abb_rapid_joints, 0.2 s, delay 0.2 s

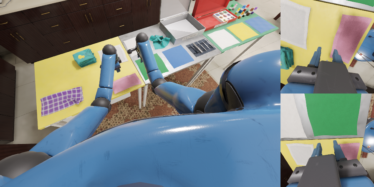R joints -1 33 77 -3 -98 81, 651 -214 965, 22 -4 -97, -96 -18 -21, 40. L joints -23 34 75 -2 -97 -58, 616 -6 966, 23 -5 -97, -96 -17 -22, 40. Torso joints 718. Base. Camera 62 -19 1625, 40 -13 -91, -31 -95 0
T_ROB_R: MoveAbsJ [-1.1,32.9,76.9,-2.6,-97.9,80.6], vmax, fine, tool0;
T_ROB_R: g_MoveTo 40.2;
T_ROB_L: MoveAbsJ [-22.8,34.0,75.1,-2.3,-96.8,-58.0], vmax, fine, tool0;
T_ROB_L: g_MoveTo 40.3;
Set_torso [718.0];
Set_base [0.0,0.0,0.0];

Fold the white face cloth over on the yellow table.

T_ROB_R: MoveAbsJ [-1.2,33.1,76.4,-2.7,-97.6,80.7], vmax, fine, tool0;
T_ROB_L: MoveAbsJ [-22.7,34.2,74.7,-2.2,-96.5,-58.1], vmax, fine, tool0;
Set_base [15.6,8.7,-0.1];
